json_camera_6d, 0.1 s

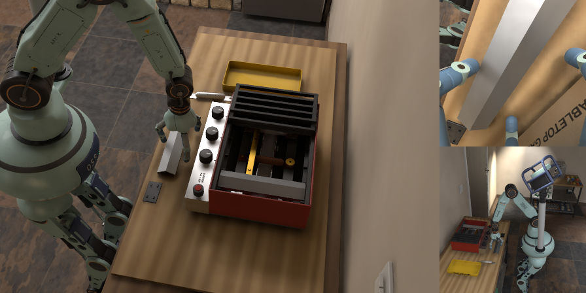R -118 -13 1400, -5 63 78, 98 18 -9, 111, tips 0 -52 146, 65 35 145, -57 31 145. Base. Camera 1954, 0 -63 -77
{"arm": {"position": [-0.118, -0.013, 1.400], "rotation": [0.194, -0.759, 0.621, 0.980, 0.180, -0.086], "gripper": 0.111, "thumb": [0.000, -0.052, 0.146], "index": [0.065, 0.035, 0.145], "middle": [-0.057, 0.031, 0.145]}, "base": [0.000, 0.000, 0.000]}

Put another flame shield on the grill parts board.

{"arm": {"position": [-0.118, -0.037, 1.371], "rotation": [0.193, -0.758, 0.623, 0.980, 0.182, -0.083], "gripper": 0.091, "thumb": [0.000, -0.052, 0.146], "index": [0.047, 0.026, 0.147], "middle": [-0.045, 0.027, 0.147]}, "base": [0.000, 0.000, 0.000]}
